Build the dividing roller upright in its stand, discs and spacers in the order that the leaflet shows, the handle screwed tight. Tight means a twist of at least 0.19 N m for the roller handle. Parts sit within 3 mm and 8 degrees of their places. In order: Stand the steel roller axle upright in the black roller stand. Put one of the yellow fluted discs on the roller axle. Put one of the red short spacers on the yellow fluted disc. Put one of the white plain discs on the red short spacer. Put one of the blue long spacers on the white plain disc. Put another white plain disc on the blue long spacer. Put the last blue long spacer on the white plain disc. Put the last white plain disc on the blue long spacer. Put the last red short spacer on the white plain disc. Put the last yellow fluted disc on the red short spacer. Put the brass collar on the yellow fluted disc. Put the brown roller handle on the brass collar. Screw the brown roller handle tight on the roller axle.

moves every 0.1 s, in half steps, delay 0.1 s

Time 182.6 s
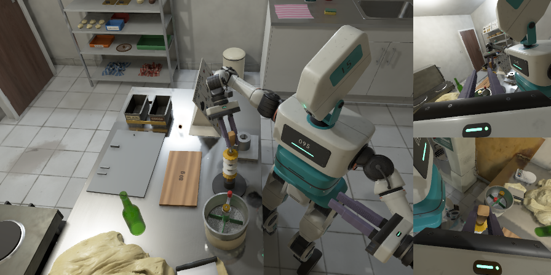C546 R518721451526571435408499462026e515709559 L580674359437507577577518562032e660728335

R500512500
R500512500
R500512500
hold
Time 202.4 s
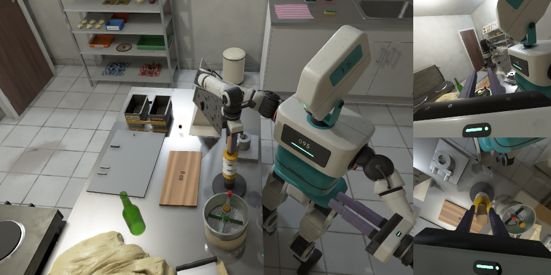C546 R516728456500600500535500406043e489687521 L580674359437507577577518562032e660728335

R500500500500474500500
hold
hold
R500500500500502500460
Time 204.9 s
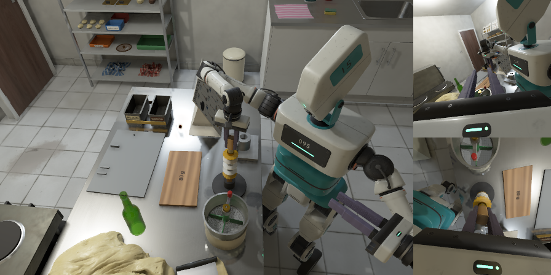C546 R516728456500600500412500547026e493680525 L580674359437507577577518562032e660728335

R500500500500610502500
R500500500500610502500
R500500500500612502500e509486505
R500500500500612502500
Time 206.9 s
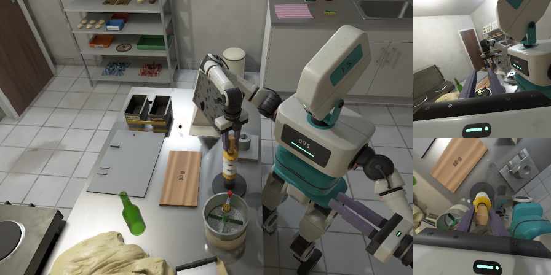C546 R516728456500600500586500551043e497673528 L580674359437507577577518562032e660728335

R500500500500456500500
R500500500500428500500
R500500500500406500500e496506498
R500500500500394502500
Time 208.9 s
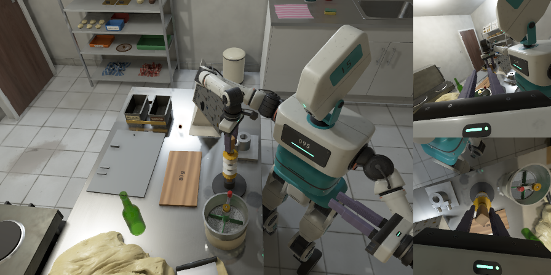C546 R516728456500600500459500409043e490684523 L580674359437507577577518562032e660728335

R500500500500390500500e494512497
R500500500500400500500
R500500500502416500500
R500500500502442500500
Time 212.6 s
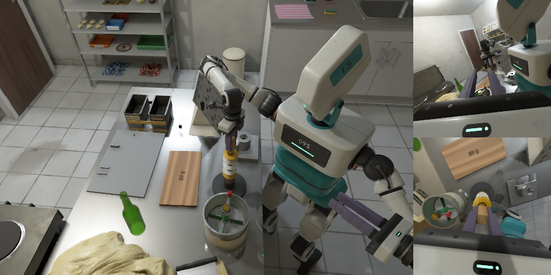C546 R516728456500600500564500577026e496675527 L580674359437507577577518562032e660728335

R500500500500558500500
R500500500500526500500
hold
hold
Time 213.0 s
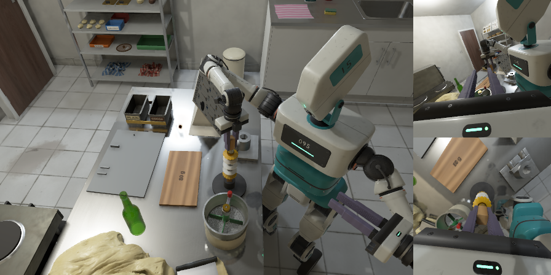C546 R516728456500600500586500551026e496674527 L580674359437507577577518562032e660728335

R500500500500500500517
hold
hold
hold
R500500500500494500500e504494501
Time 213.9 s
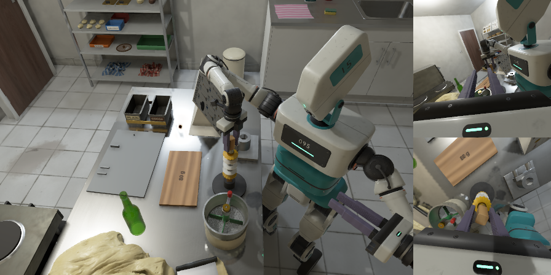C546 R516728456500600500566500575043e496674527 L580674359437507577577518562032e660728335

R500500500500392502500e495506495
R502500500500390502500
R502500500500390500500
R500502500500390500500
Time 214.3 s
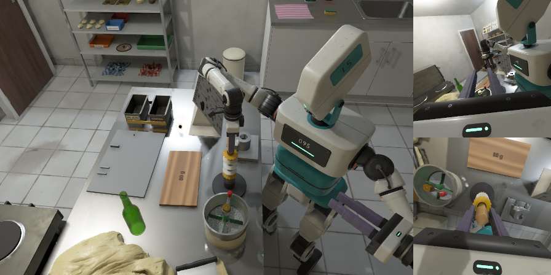C546 R516728456500600500491500600043e494676526 L580674359437507577577518562032e660728335

R498500500500390500500e497508496
R500500500500390500500
R500500500500390500500
R500500500500390500500
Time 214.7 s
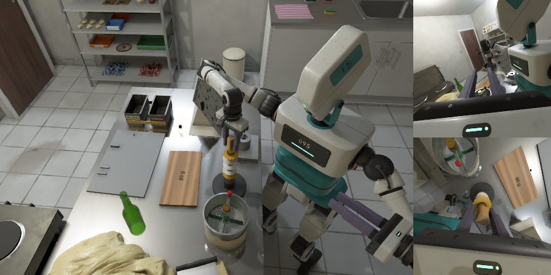C546 R516728456500600500420500560043e493679525 L580674359437507577577518562032e660728335

R500500500500390500500e495508495
R500500500500390500500
R500500500500388500500
R500500500500388500500e497508496
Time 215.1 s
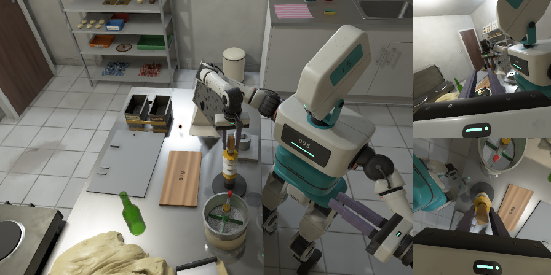C546 R516728456500600500402500481043e492682524 L580674359437507577577518562032e660728335

R500500500500390500500
R500500500500390500500
R500500500502390500500
R500500500502390500500e495506493
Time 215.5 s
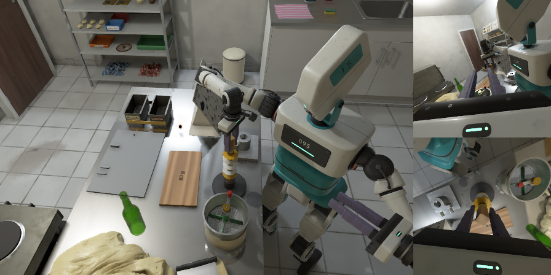C546 R516728456500600500449500414043e490684523 L580674359437507577577518562032e660728335

R500500500500390500500
R500500500500392500500
R500502500500408500500
R500500500500428500500
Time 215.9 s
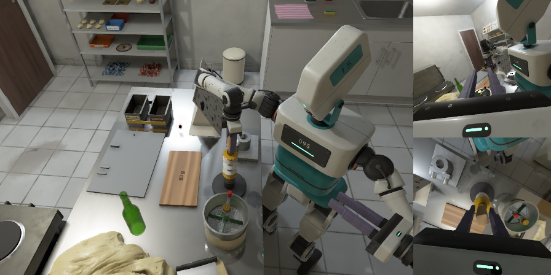C546 R516728456500600500527500404043e489686521 L580674359437507577577518562032e660728335

R500500500500458500500e500500500
hold
hold
R500500500500500500460
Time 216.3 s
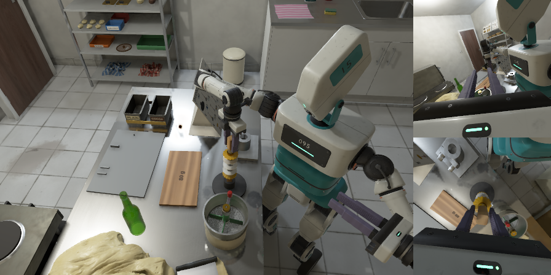C546 R516728456500600500551500414043e489687521 L580674359437507577577518562032e660728335

R500500500500500500460
R500500500500500500460
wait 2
R500500500500500500474
R500500500500504500500
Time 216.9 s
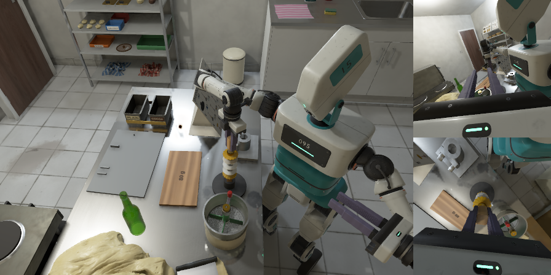C546 R516728456500600500551500414026e489687521 L580674359437507577577518562032e660728335

R500500500500518500500
R500500500500538500500
R500500500500568500500
R500500500500594500500
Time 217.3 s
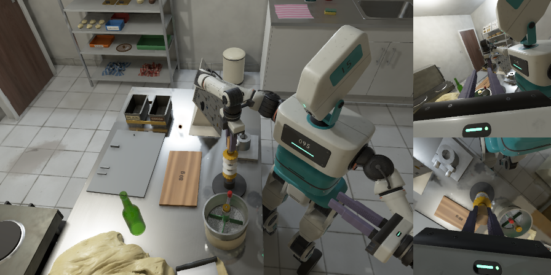C546 R516728456500600500532500405026e489687521 L580674359437507577577518562032e660728335

R500500500500604500500e507486507
R500500500500606500500
R500500500500606500500
R500500500500606500500e505488507
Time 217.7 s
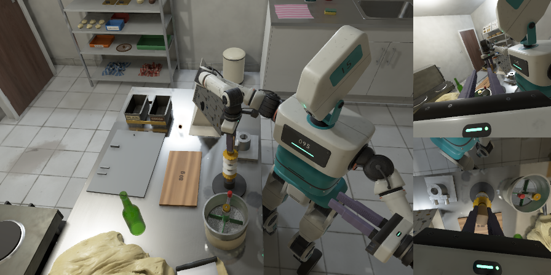C546 R516728456500600500456500410026e490685522 L580674359437507577577518562032e660728335

R500500500500606500500
R500500500500608500500
R500500500500608500500e507488507
R500500500500606500500
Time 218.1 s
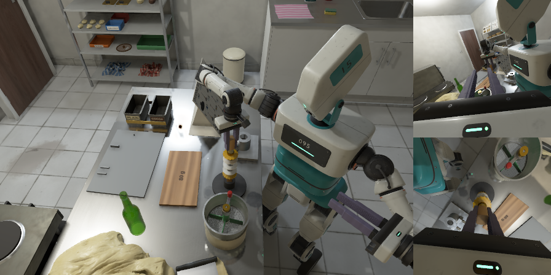C546 R516728456500600500405500470026e491683523 L580674359437507577577518562032e660728335

R500500500500606500500
R500500500500606500500
R500500500500606500500e507486507
R500500500500606502500
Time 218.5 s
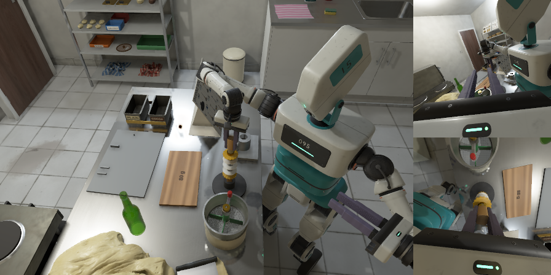C546 R516729456500600500412500548026e492681524 L580674359437507577577518562032e660728335

R500500500500606502500
R500500500500606500500
R500500500500606500500e509486507
R500500500500606502500
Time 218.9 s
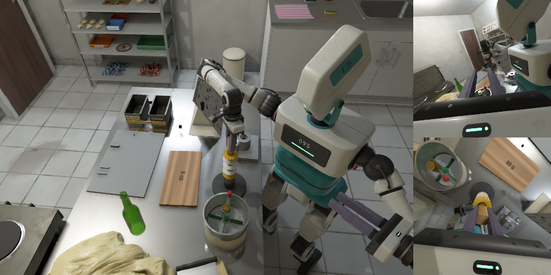C546 R516729456500600500474500597026e493678526 L580674359437507577577518562032e660728335

R500500500500606502500
R498500500500602500500
R498500500500580500500e507488505
R500500500500554502500
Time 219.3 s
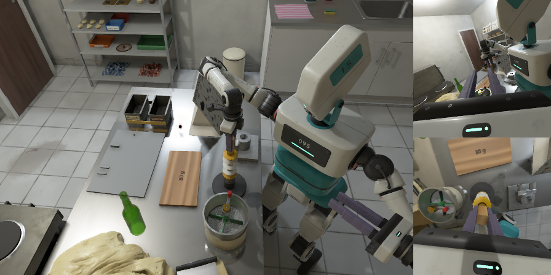C546 R516729456501600500548500588026e495676527 L580674359437507577577518562032e660728335

R500500500500526502500
R500500500500508500500
hold
hold
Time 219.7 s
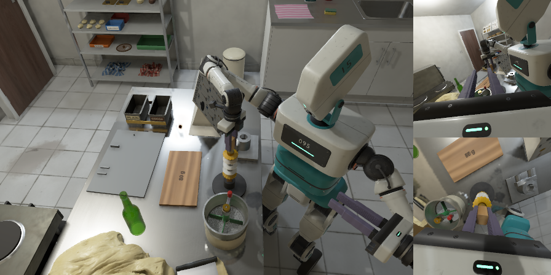C546 R516729456500600500563500578026e496674527 L580674359437507577577518562032e660728335

R500500500500500500517
hold
hold
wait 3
R500500500500490500500
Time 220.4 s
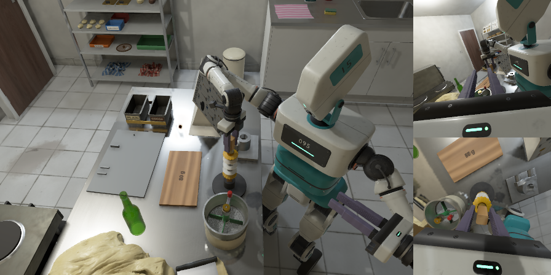C546 R516729456500600500563500578043e496674527 L580674359437507577577518562032e660728335

R500500500500472500500
R500500500500446500500
R500500502500418500500
R500500502500400500500
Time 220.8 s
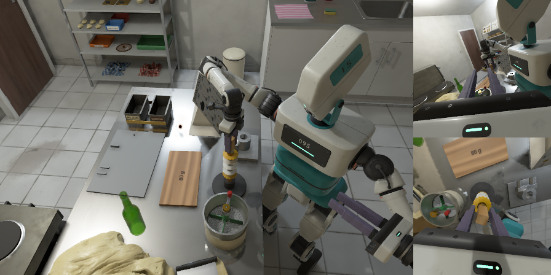C546 R516729456500600500544500590043e495675527 L580674359437507577577518562032e660728335

R500500500500396502500e497506496
R498500498500394502500
R500500500500394500500
R500500500500394500500
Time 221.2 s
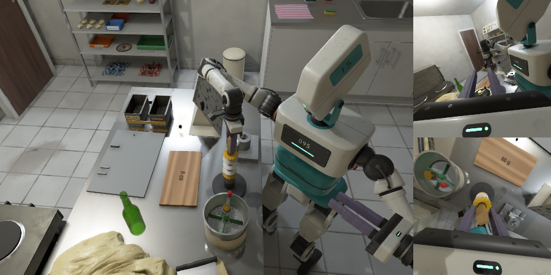C546 R516729456500600500469500595043e494678526 L580674359437507577577518562032e660728335

R500500500500394500500e497506496
R500500500502394500500
R500500500500394500500
R500500500500394500500
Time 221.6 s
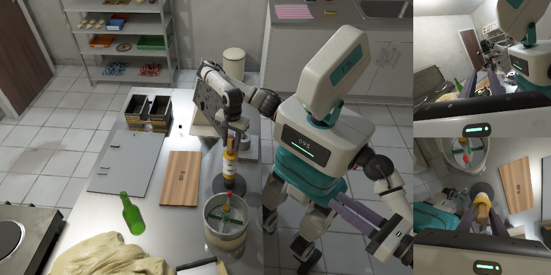C546 R516728456500600500410500544043e492680525 L580674359437507577577518562032e660728335

R500500500500394500500e496508498
R500500500500394500500
R500500500500394500500
R500500500502408500500
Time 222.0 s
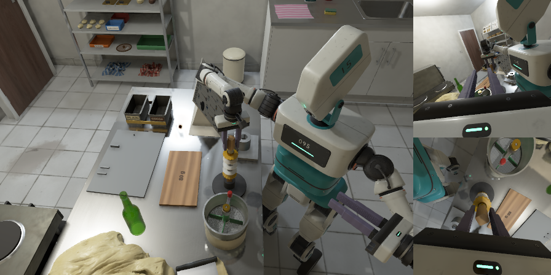C546 R516728456500600500406500465043e491682524 L580674359437507577577518562032e660728335

R500500500502434500500e496502498
R500500500500462500500
R500500500500484500500
hold
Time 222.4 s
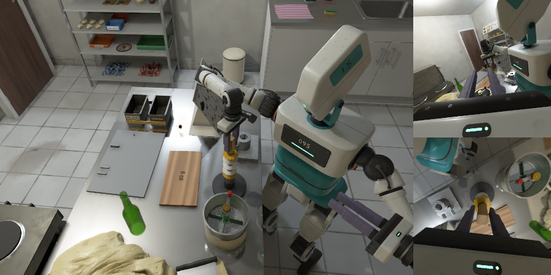C546 R516728456500600500436500423043e490684523 L580674359437507577577518562032e660728335

hold
R500500500500502500460
R500500500500500500460
R500500500500500500460
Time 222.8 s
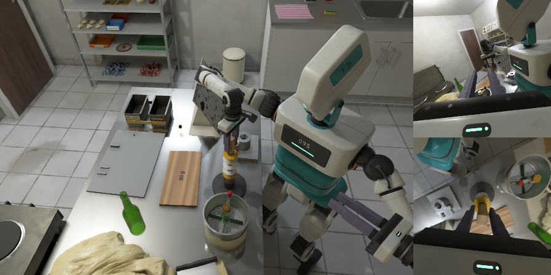C546 R516729456500600500437500422043e490684523 L580674359437507577577518562032e660728335

hold
R500500500500500500473
hold
R500500500500522500500
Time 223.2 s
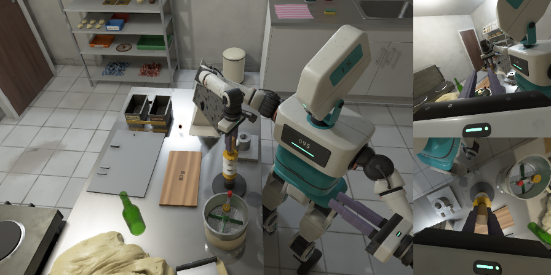C546 R516729456500600500437500422026e490684523 L580674359437507577577518562032e660728335

R500500500500564500500
R500500500500592500500
R500500500500598500500e507488509
R500500500498598500500
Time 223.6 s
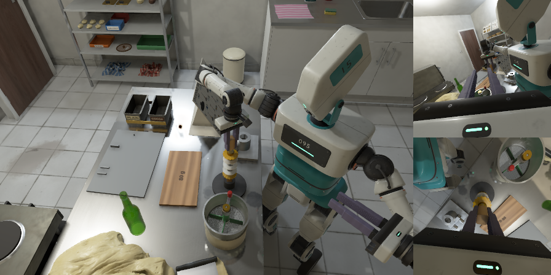C546 R516729456500600500408500462026e491683523 L580674359437507577577518562032e660728335

R500500500498600500500
R500500500500578500500
R500500500500538500500
hold
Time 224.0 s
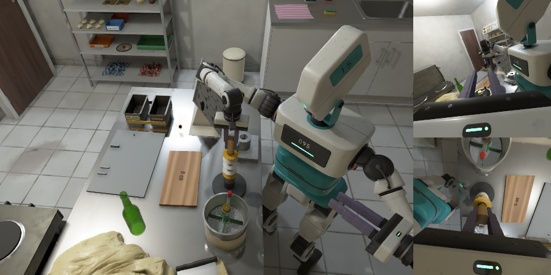C546 R516729456500600500402500522026e492681524 L580674359437507577577518562032e660728335

hold
R500500500500516500500
R500500500500530500500
R500500500500524500500
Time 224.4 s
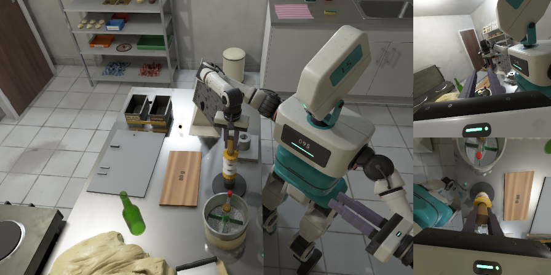C546 R516729456500600500405500530026e492681524 L580674359437507577577518562032e660728335

hold
hold
R500500500500490500500e502496502
R500500500500478500534e502496502
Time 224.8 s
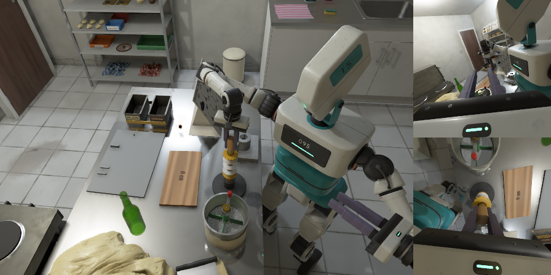C546 R516729456500600500407500536026e492681524 L580674359437507577577518562032e660728335

R500500500500482500500
hold
hold
hold
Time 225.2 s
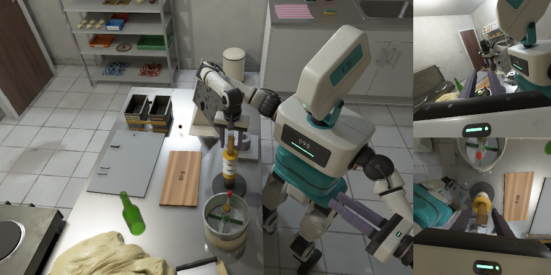C546 R516729456500600500404500526060e492680524 L580674359437507577577518562032e660728335

hold
R498500498
R496496487
R493490475
R489482456
R491476442
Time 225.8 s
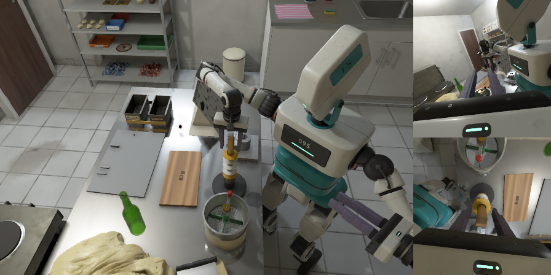C546 R515728453500600500404500527060e492679522 L580674359437507577577518562032e660728335

R515478445
R544482459
R571482467
R589484467e517448444
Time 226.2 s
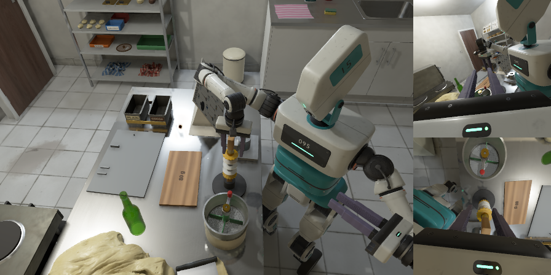C546 R518723442500600501404500527060e491672510 L580674359437507577577518562032e660728335

R593486468
R586486471
R563490480
R540494487
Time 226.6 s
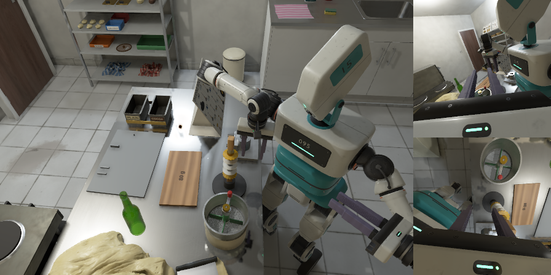C546 R538720436499600501404499527060e495662496 L580674359437507577577518562032e660728335

R519496494
hold
hold
hold
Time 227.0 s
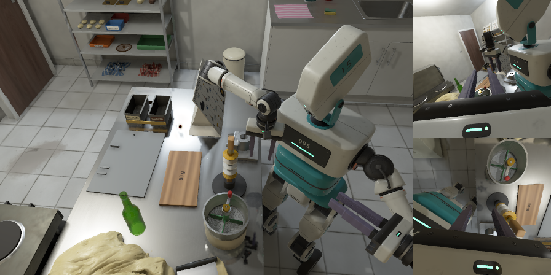C546 R543719434500600500404500527060e497659493 L580674359437507577577518562032e660728335

hold
hold
hold
hold
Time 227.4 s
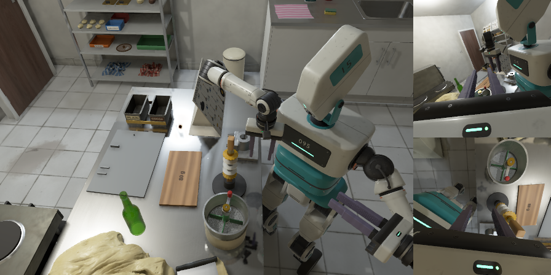C546 R543719434500600500404500527060e497659493 L580674359437507577577518562032e660728335

hold
hold
hold
hold
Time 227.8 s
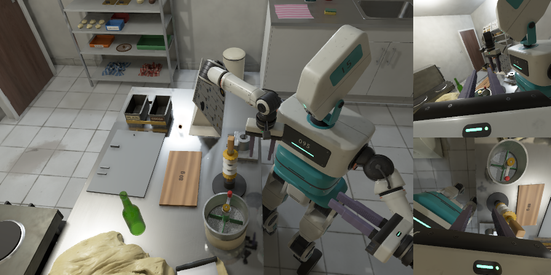C546 R543719434500600500404500527060e497659493 L580674359437507577577518562032e660728335

done
